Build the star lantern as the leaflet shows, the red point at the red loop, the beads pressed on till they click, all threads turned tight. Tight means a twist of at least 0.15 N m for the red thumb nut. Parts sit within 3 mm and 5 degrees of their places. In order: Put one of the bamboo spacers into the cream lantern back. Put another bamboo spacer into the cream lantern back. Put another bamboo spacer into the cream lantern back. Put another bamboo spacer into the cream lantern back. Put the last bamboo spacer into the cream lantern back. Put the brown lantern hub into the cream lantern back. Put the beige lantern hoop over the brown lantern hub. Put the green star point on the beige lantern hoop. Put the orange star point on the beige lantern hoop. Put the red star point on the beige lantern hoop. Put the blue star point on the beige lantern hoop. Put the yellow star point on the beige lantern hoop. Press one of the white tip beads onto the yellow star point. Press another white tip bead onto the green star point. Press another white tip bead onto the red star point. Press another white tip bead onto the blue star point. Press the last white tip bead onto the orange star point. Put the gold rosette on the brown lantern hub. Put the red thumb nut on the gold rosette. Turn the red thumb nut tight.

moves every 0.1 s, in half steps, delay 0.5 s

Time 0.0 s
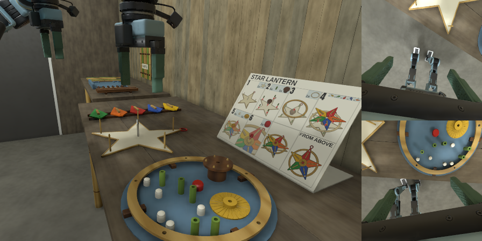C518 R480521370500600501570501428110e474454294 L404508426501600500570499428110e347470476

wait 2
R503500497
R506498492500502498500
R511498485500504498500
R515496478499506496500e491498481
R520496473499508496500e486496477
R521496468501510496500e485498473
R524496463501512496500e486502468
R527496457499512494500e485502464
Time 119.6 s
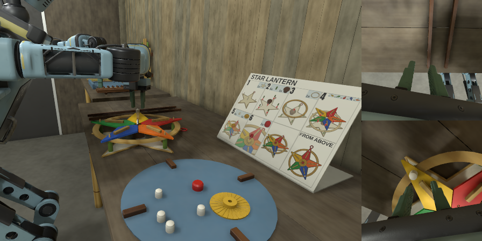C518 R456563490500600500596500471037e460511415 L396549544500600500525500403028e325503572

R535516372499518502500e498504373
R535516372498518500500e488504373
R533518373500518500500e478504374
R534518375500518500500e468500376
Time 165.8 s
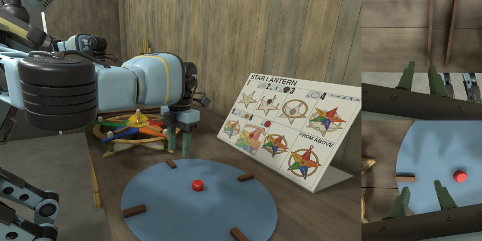C518 R504571392501600500566500425049e457517330 L396549543500600500525500403028e325503572

hold
hold
hold
hold
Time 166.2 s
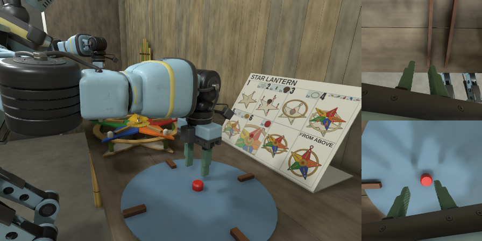C518 R515574374501600500562500421049e454517326 L396549543500600500525500403028e325503572

R500512502
R500526502
R500540500
R500544500498500499500
R500540500e500502502
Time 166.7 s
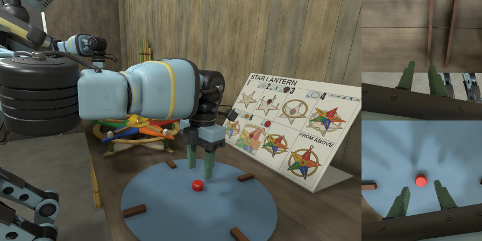C518 R516574373501600500561500421049e454517326 L396549543500600500525500403028e325503572

R500530500500500500460e500502502
R500514500500500500460
R500504500500500500460
R500500500500500500471
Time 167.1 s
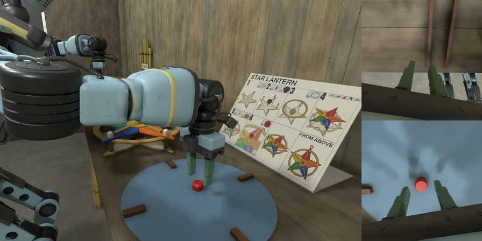C518 R516580373501600500561499421049e454519327 L396549543500600500525500403028e325503572

hold
hold
R496488507500484500500
R490476517500464500500
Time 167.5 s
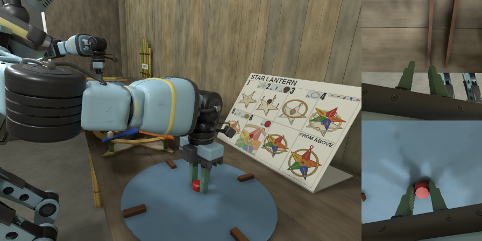C518 R516585373501600499561498421029e455520327 L396549543500600500525500403028e325503572

R476462539500436500500
R463456558500412502500
R454458573499396502500
R451466580499390502500e518490524
R450472584500388502500e519490526
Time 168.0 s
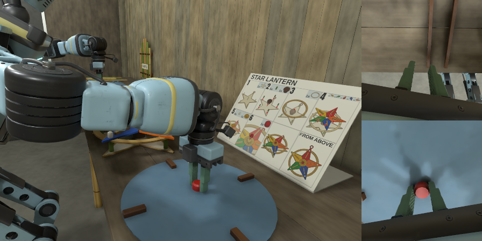C518 R515585374501600499564499424028e455520327 L396549543500600500525500403028e325503572

R448476584500388502500e520494530
R444480585499388502500e524498540
R446480585499388502500e525498545
R446482585499388502500e527496551
